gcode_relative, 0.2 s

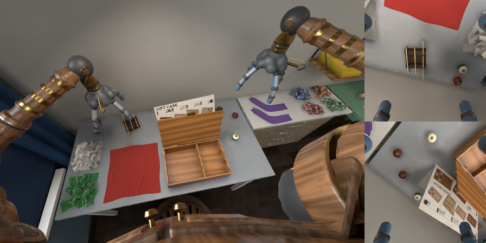R 585 -502 482, 0 0 -100, 0 100 0, 195, tips 0 -110 179, 109 0 179, 0 109 179, -109 0 179. L 643 270 366, 0 0 -100, -88 48 0, 195, tips 0 110 179, 110 0 179, 0 -110 179, -110 0 179. Base. Camera 107 -15 981, 55 -11 -83, -19 -98 0

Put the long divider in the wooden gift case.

T1 G91 G1 X0.3 Y-0.1 Z-21.2
T2 G91 G1 X-0.5 Y-0.7 Z-20.8
